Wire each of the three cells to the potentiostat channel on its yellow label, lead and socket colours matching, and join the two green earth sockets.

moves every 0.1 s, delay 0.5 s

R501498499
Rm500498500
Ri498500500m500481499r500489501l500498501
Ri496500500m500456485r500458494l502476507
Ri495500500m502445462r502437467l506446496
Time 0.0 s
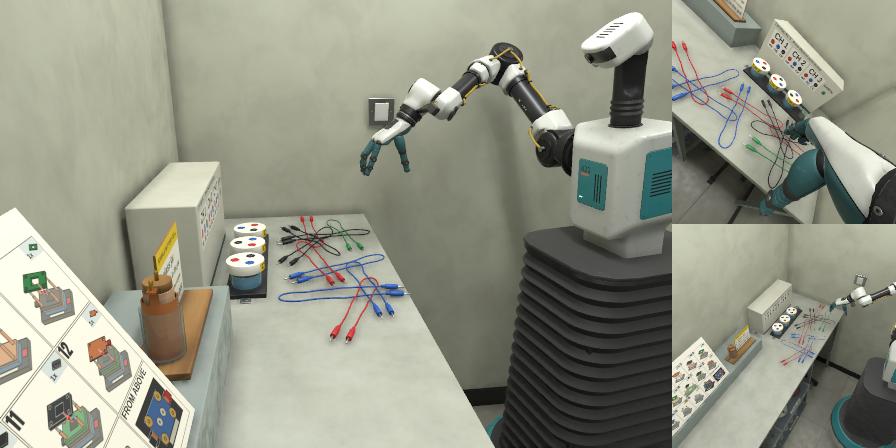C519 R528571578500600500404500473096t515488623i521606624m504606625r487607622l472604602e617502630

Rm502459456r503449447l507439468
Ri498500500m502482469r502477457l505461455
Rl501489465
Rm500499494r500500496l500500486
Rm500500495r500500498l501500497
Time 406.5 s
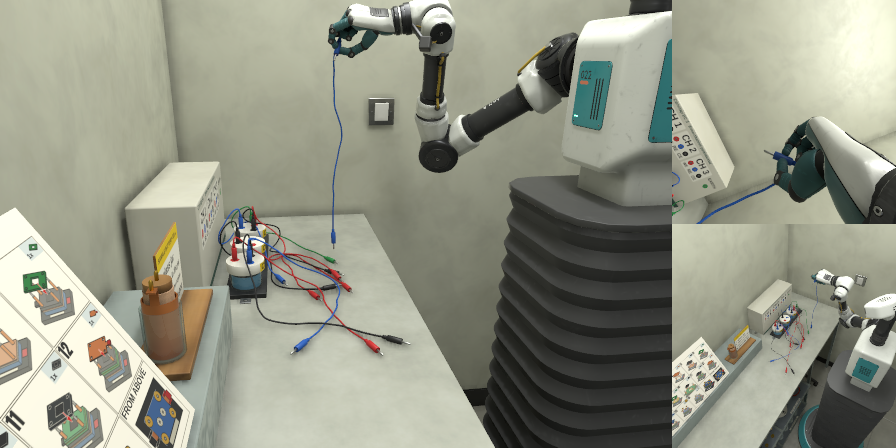C519 R493494538432562539427445459000t518538609i518558610m507546562r490543556l478542551e558550550

hold
hold
hold
hold
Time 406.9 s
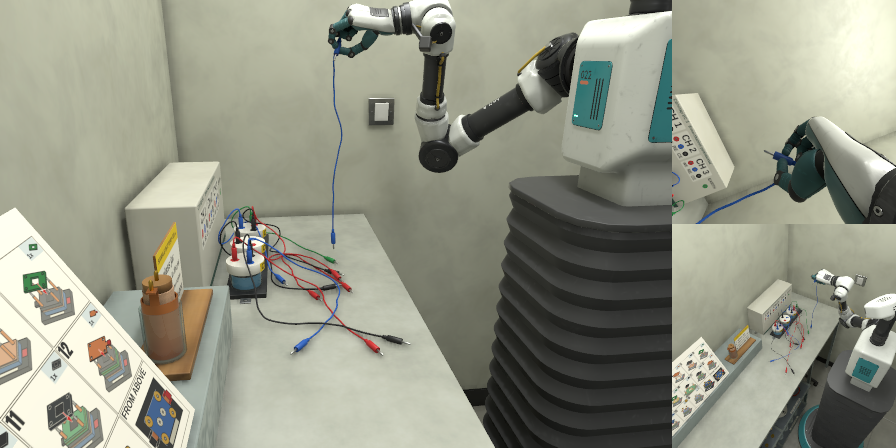C519 R493494538432562539427445459000t518538609i518558610m507546562r490543556l478542551e558550550

hold
hold
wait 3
R500500499502500500500
R499504500503500499500
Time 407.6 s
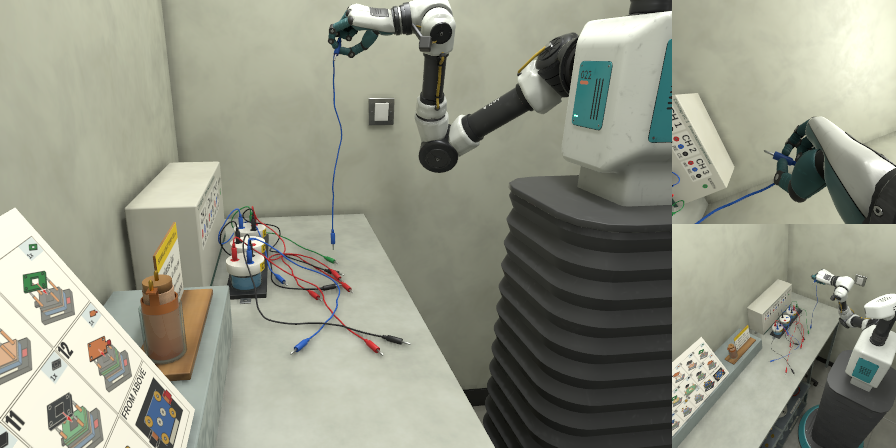C519 R493494538432562539427445459000t518538609i518558610m507546562r490543556l478542551e558550550

R497508501505500498500
R496511502507499497500
R495514503509499496500
R496515504509499496500
R495516504510498496500
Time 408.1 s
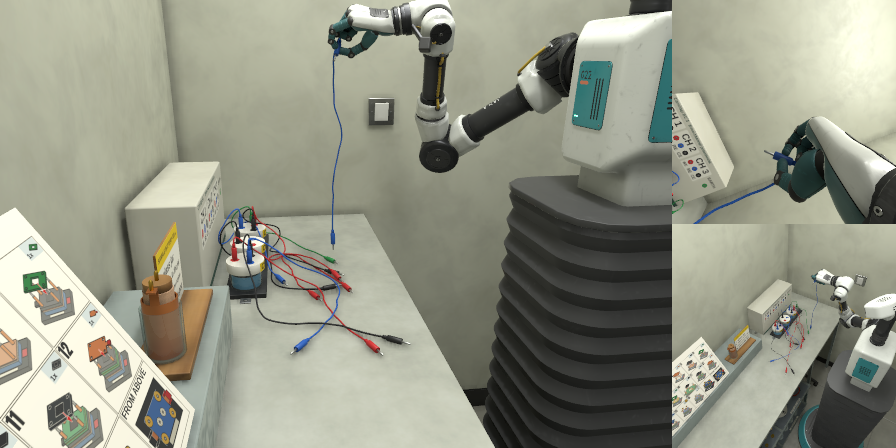C519 R493494538432562539427446458000t518538609i518558610m507546562r490543556l478542551e558550550

R495517505511497496500
R494518505512497496500
R494519505513496496500
R494519505514495497500
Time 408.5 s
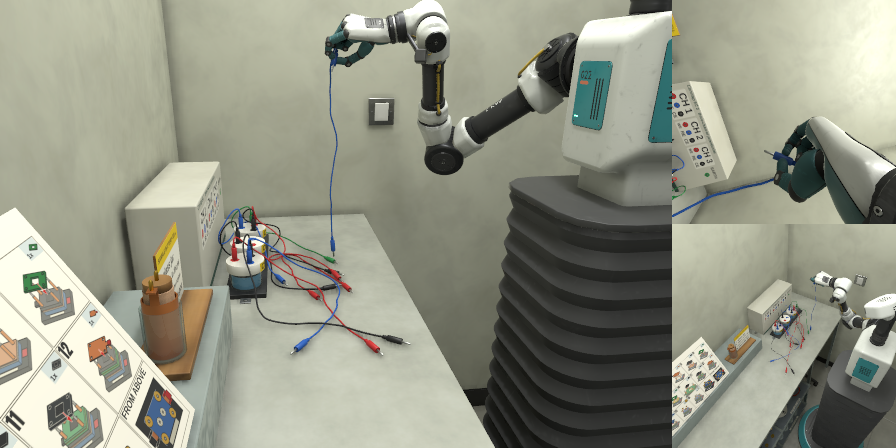C519 R491500540434561545425454452000t518538609i518558610m507546562r490543556l478542551e562552552

R494519506515495497500
R493519506516495497500
R493519506517494496500
R492520506517493496500
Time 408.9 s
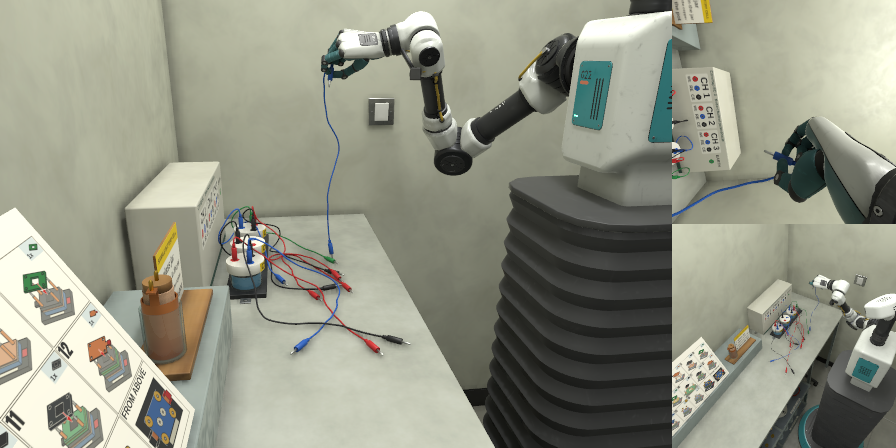C519 R489509544436556553425469441000t518538609i518558610m507546562r490543556l478542551e570554558

R492519506517492497500
R493520506517491497500
R493520506517491497500
R492520507516491498500
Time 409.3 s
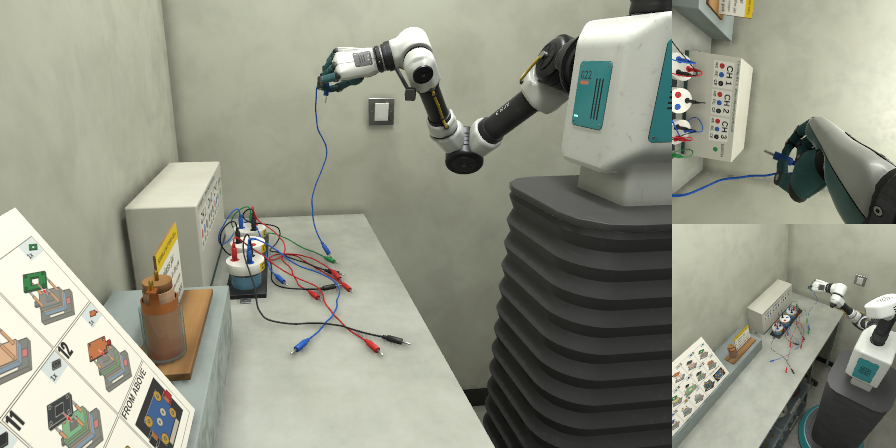C519 R486516547434547559428485432000t518538609i518558610m507546562r490543556l478542551e577555563

R492519506515491498500
R491520506514491498500
R491520506511492499500
R490520506508493500500
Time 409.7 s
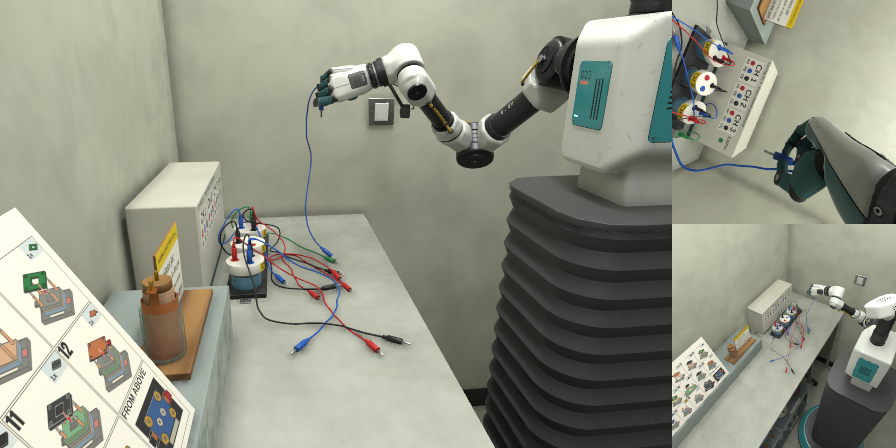C519 R483526552429534561438510422000t518538609i518558610m507546562r490543556l478542551e586552570

R490520505506494500500
R489520504502495500500
R489520504499496501500
R488519503496498501500
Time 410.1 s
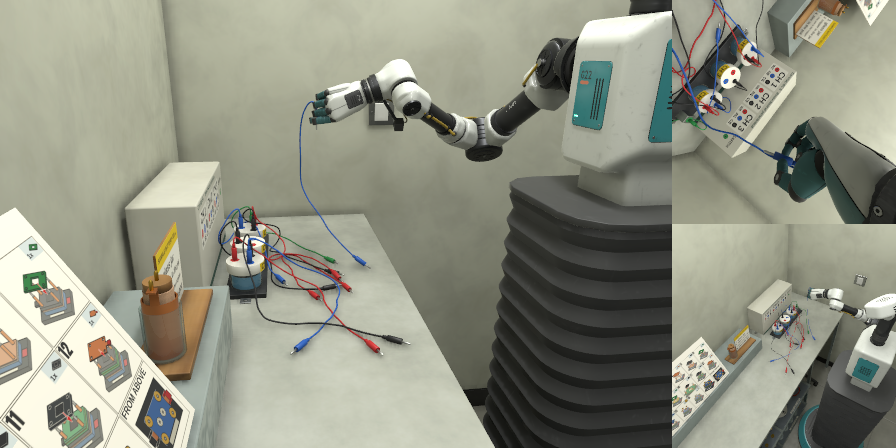C519 R479534555423525558447525419000t518538609i518558610m507546562r490543556l478542551e591549574

R488519503495500501500
R487519502493501501500
R487519501491501501500
R486519500491502501500
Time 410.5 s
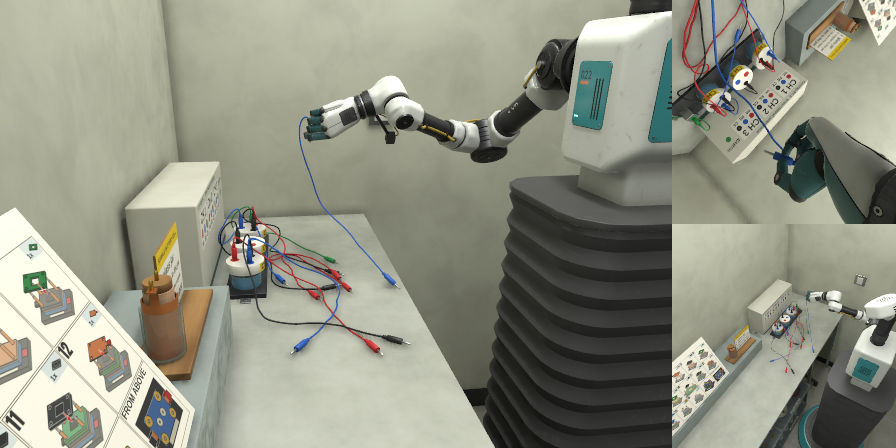C519 R475542557418521553454530417000t518538609i518558610m507546562r490543556l478542551e594550574

R486519500491503501500
R485519498491503501500
R485519497491503500500
R485519495492502500500
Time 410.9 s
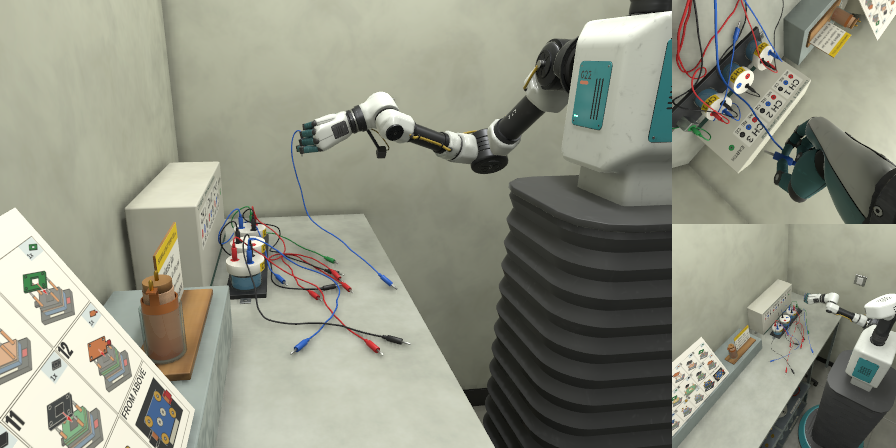C519 R470551559418525551454522414000t518538609i518558610m507546562r490543556l478542551e593556569

R485519494493502500500
R485520492493502500500
R485518490494502500500
R484519488496502500500t502523486i507473473
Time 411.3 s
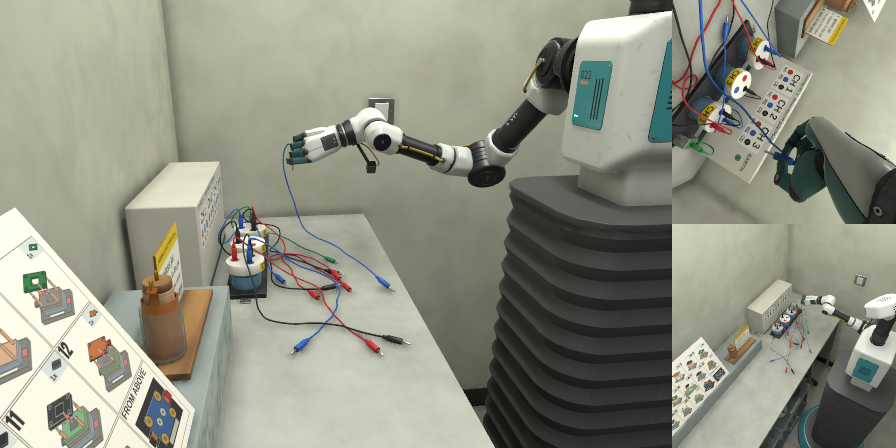C519 R463560559419531550450510414000t518538609i518558610m507546562r490543556l478542551e589563561

R483519485497502500500t501519490i506475477m500500499r500500499l500500499
R483519483t500515493i505479483m500500498r499501498
R484519482t500513493i504482486m500500499
R485519481
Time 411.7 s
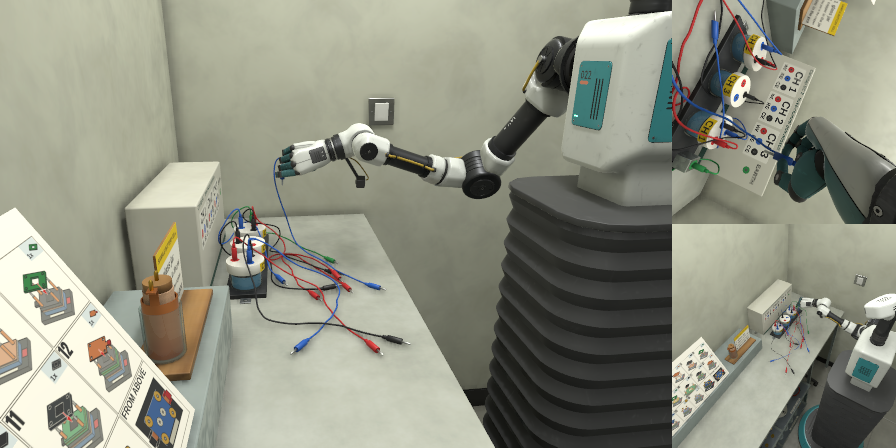C519 R457569557421536549447501415000t518538609i518558610m507546562r490543556l478542551e584568551

R485519480m500500501r500499501
R485518480500500499500
R486518481
R488519482501500499500
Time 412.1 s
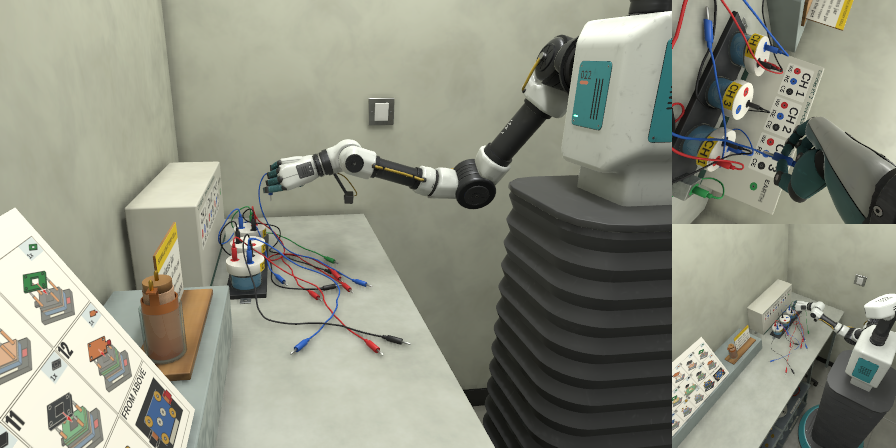C519 R448579550422538550446498416000t518538610i518557610m507546561r490544555l477542550e576571537

R491519484502500499500
R495514491
R499509496
R501503499
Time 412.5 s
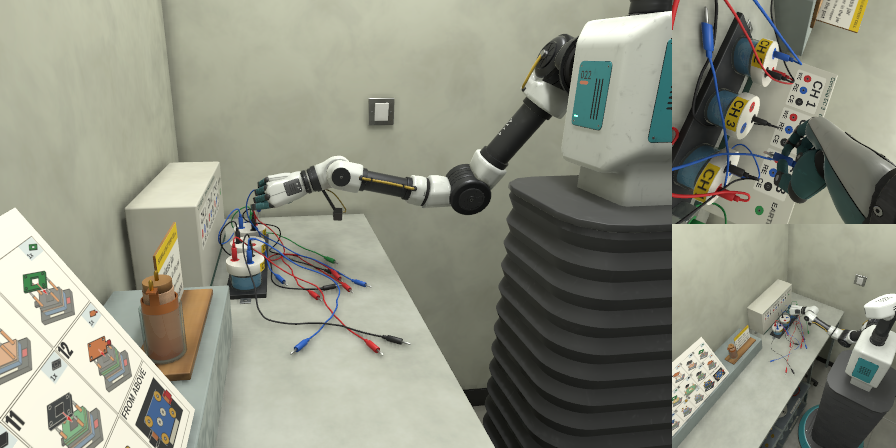C519 R442588542422539550446499416000t518537609i518557610m507546562r490543555l477542550e570571527

hold
hold
hold
hold
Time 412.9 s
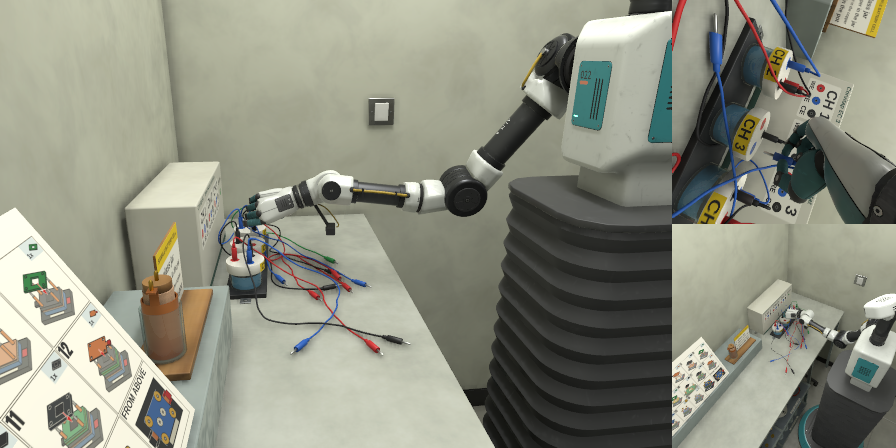C519 R439594538423539551446501416000t518537609i518557610m507546562r490543556l477542550e567570522

hold
R502497501
hold
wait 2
R502500500498500499500
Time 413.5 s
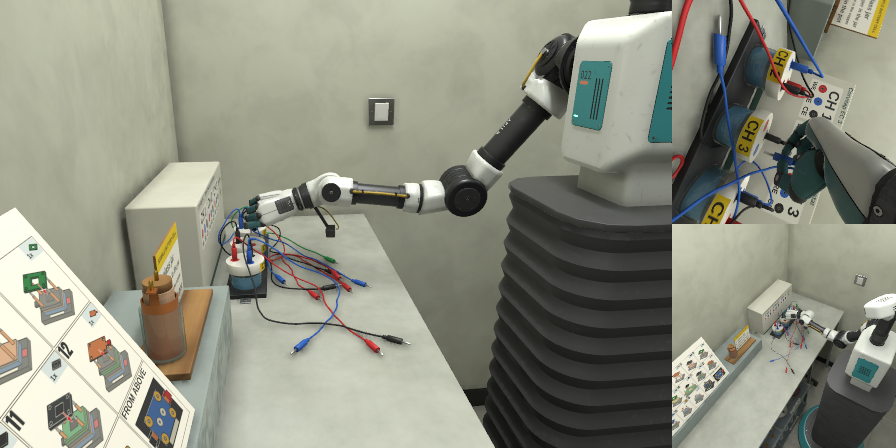C519 R439595538423539550446501416000t518537609i518557610m507546562r490543556l477542550e567570522

R502501501497500499500
R502501501497500499500
R502502500497500499500
R502502500
R501503499
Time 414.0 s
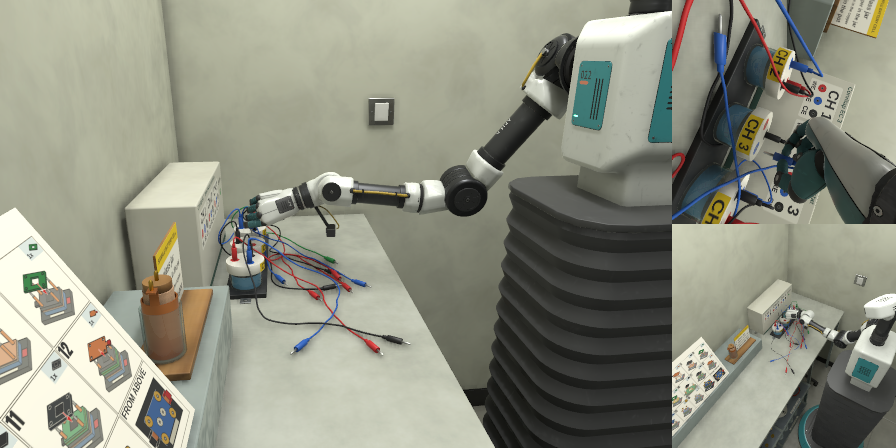C519 R439595539423539550446500416000t518537609i518557610m507546562r490543556l477542550e567570523

R501503499
R501503498
R501501499
hold
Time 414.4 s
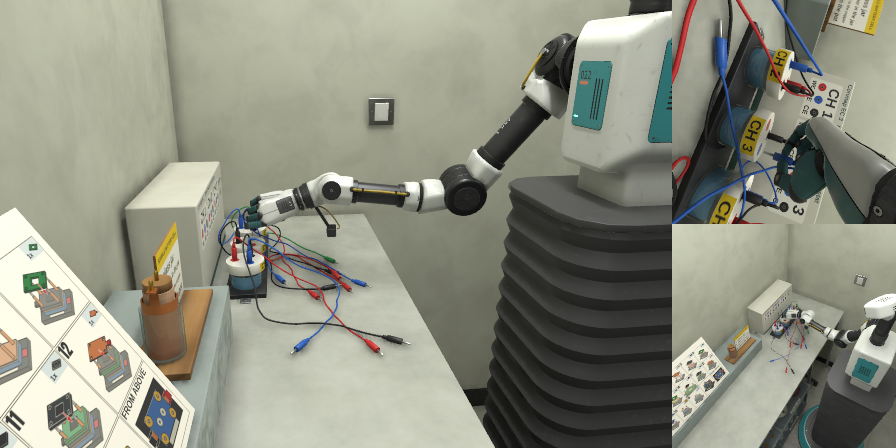C519 R439597539424543548446497416000t518537609i518557610m507546562r490543556l477542550e567570524

hold
hold
hold
Rt501515493i504481485l501500501
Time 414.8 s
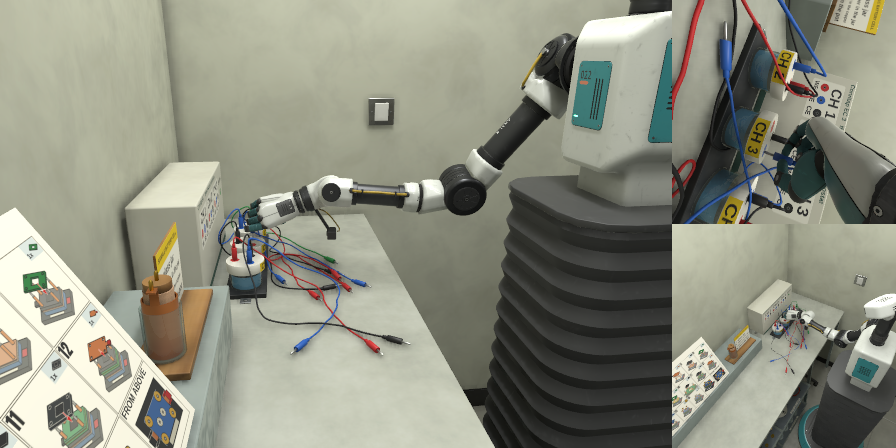C519 R439599539423543548446497416000t518537609i518557610m507546562r490543556l477542550e567570523

Rt502518491i505479483
R502498500t502520489i505477481
Rt502523487i506476479
Rt503525484i507474476
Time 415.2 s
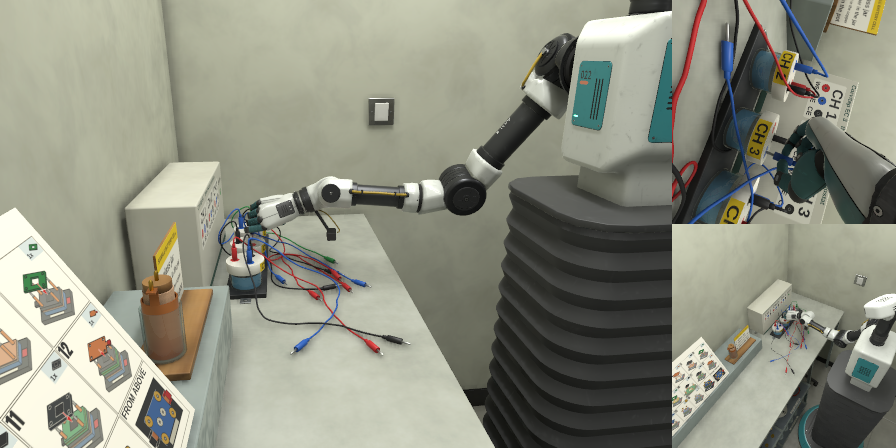C519 R439599539424543548446497416000t518537609i518557610m507546562r490543556l477542550e566570523

Rt503527482i507473474
hold
hold
R501499499
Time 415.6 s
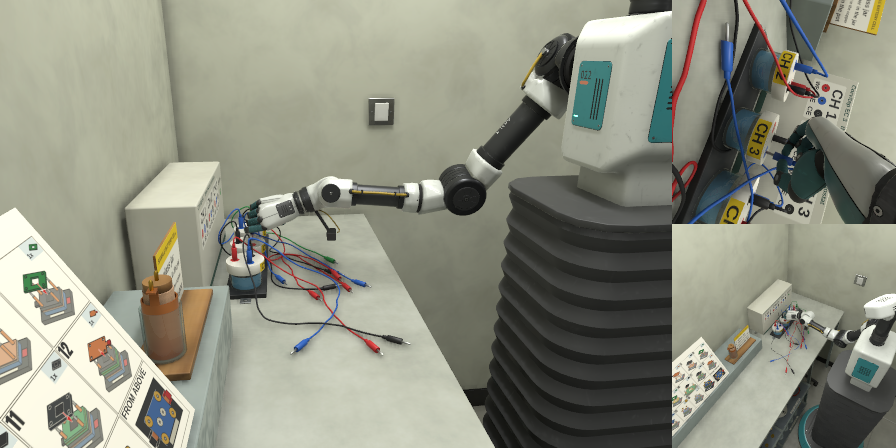C519 R439599539424543548446497416000t518538609i518557610m507546562r490543556l478542551e567570524

R501501499
R501503499
R502505500
R502505500
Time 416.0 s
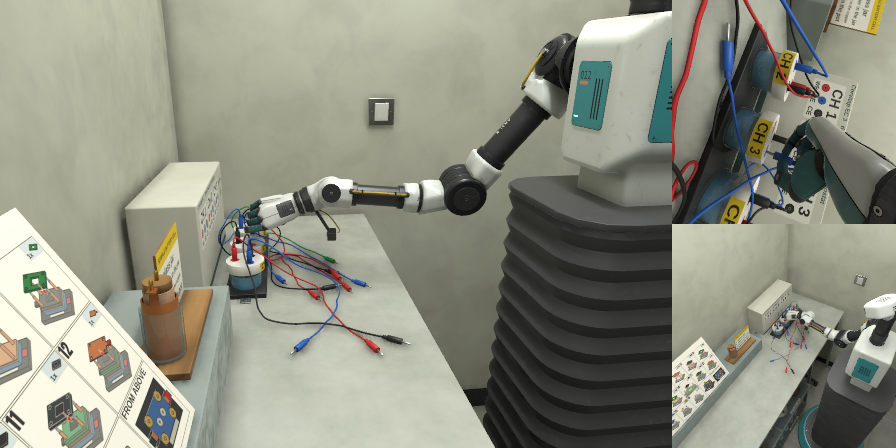C519 R439599539423543548446497416000t518538609i518558610m507546562r490543556l478542551e567570524

R502505500
R502505500
R503506501t503525483
R503507501
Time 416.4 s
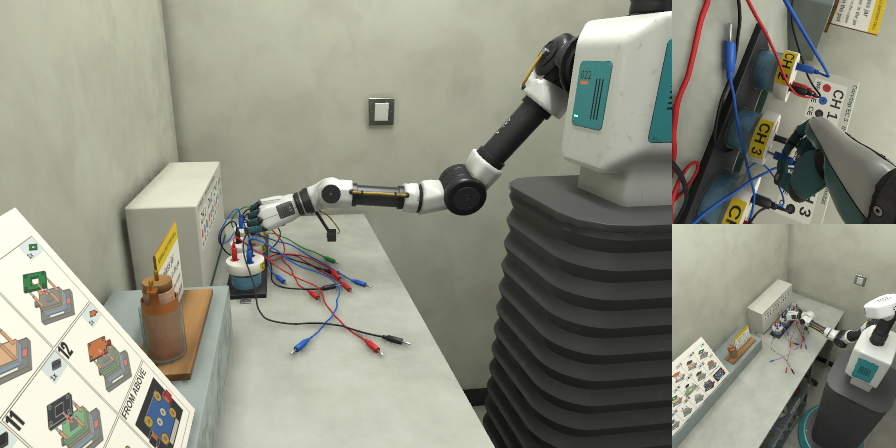C519 R439600539423543548446497416000t518538609i518558610m507546562r490543556l478542551e566570523

R503508502
R503508502t505524485
R503509502
R503509502
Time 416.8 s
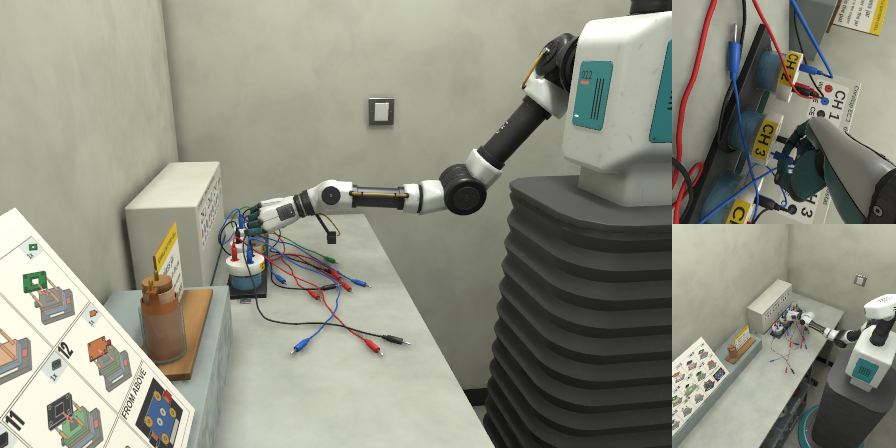C519 R439601539423542548446497416000t518539609i518558610m507546562r490543556l478542551e566570523

R504509502
R504510503
R504511503
R504512503t505522486
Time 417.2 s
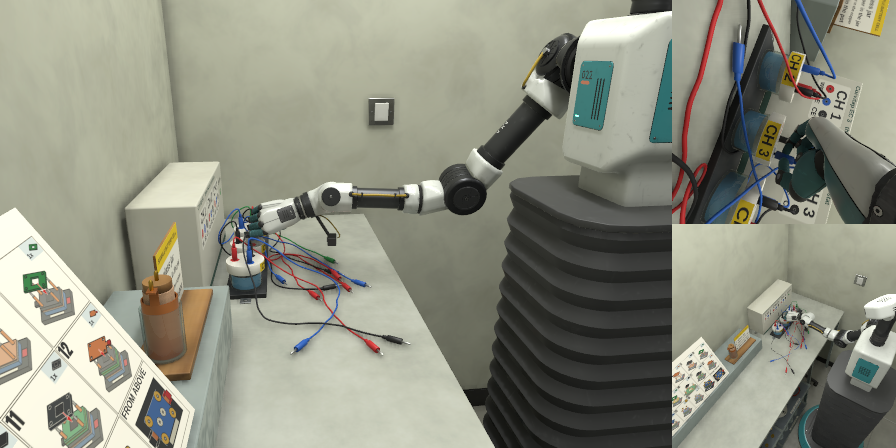C519 R439602540423542548446497416000t516540608i518560610m507546562r490543556l478542551e566570524

hold
Rt506525479i507470479
hold
hold
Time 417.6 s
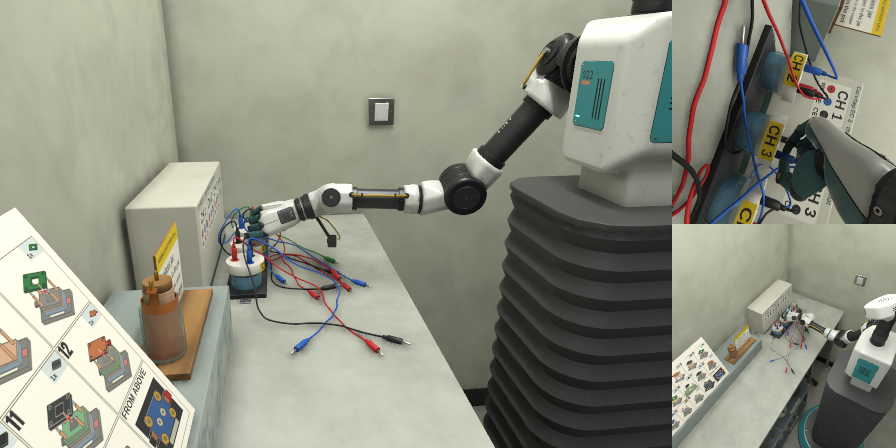C519 R439603540423542548446496416000t516541608i518561610m507546562r490543556l478542551e566570524

R503508500t503513491i503482491
R503506499t500499500i500499500
R503506499t500497501i499502500
R503504500t500495501i496503499
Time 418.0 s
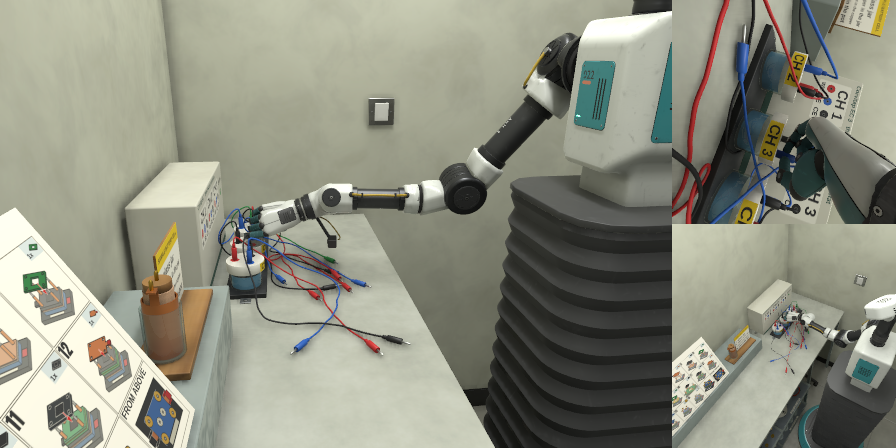C519 R440603540423541548446496416000t516542608i518562610m507546562r490543556l478542551e566570524

R504497498t501488501i499505498m500499503r500499502l500499501
R507490496t501490500i499503498m500498507r501497503l501498505
R513480491t501494499i500502497m500498507r500499505l500499503
R519472487499500500500t500492498i499505499m500499507r500499503l501498505
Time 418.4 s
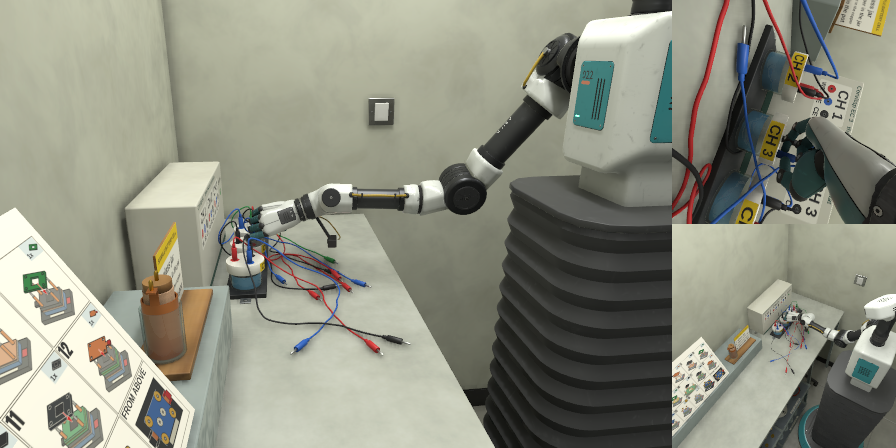C519 R440604540423542548445496416000t515542607i520563610m507546562r490543556l478542551e566570524

R524467484492499497500t499484503i498515506m499500505r500500502l500500503
R526466483485499493500t498482511i498518514m499500504r500500502l500500503
R527470484479498488500t497483512i499510510r500500502l500500502
R527477483476498485500i500505505r500500502
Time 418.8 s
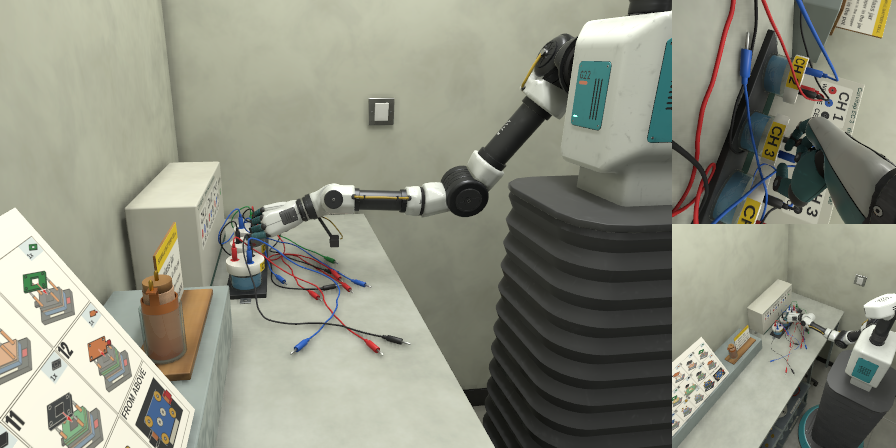C519 R442602539424543548446497416010t517531608i517568608m507544568r490541559l478540554e570572524

R526484484476499483500r500500502
R525489483477499481500r500500502l501500501
R526495483478500479500t501500500r500500502
R526499484480501478500
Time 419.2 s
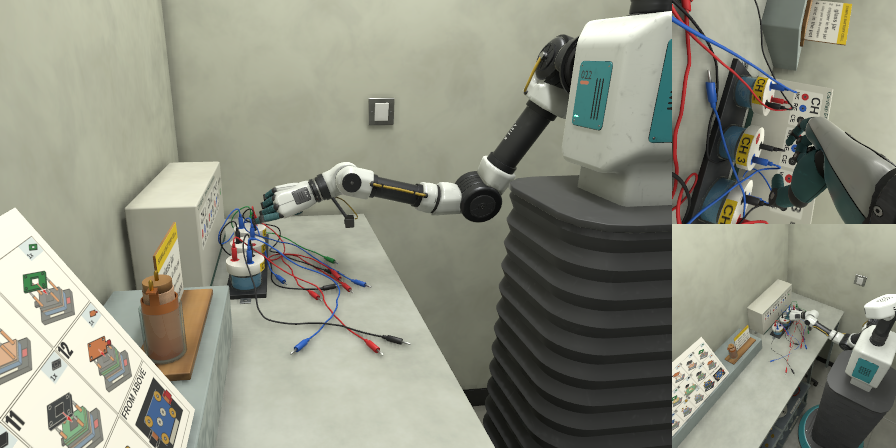C519 R451591533426554541446489417034t516514615i515585618m506543573r490541562l478540557e576575526

R526503485481502477500r500499501l500499501
R526505486482502476500
R525509487483503476500r500500501
R524512487484504476500
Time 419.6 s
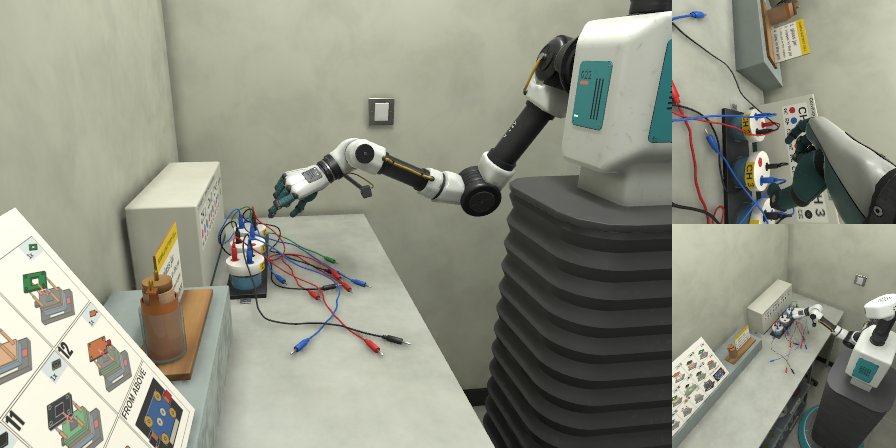C519 R463586525443580517443476422042t514507620i515586620m506543574r490541564l478540559e579574534

R522516488484506476500
R521519489485507475500
R519523491486508476500
R516526492487509477500
